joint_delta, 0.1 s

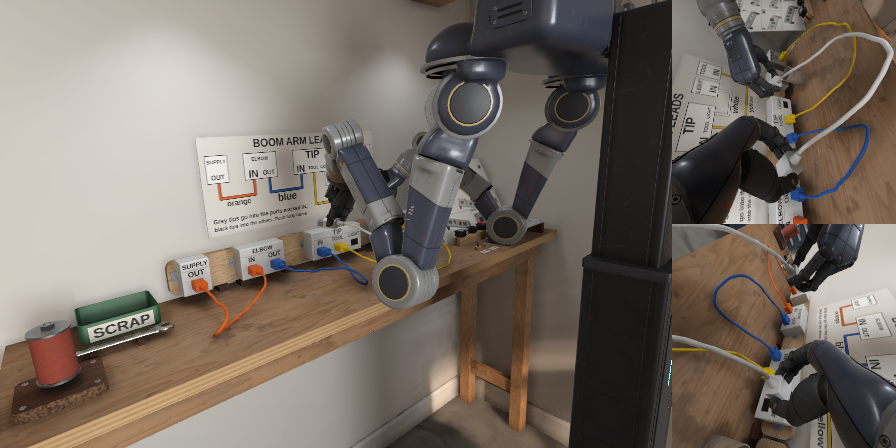R joints -23 27 3 103 18 -88 -62, 501 10 1038, 46 -7 -88, 19 98 2, 25, tips 15 26 124, 24 65 126, 7 66 125, -10 43 56, -22 42 51. L joints 48 21 -37 126 40 -100 -60, 433 213 1064, 42 22 -88, -45 89 1, 26, tips 15 -26 124, 23 -66 126, 7 -66 125, -10 -43 56, -22 -42 51. Torso joints 673. Base. Camera -287 754 1250, 78 -59 -21, -61 -79 -6

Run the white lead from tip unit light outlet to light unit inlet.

R532521509457563488414486t502518495i498490497m500493498r500499500l500500500 L474517480483522515500485t502485496i500508498m499506498r499500500l501501501 B500500500
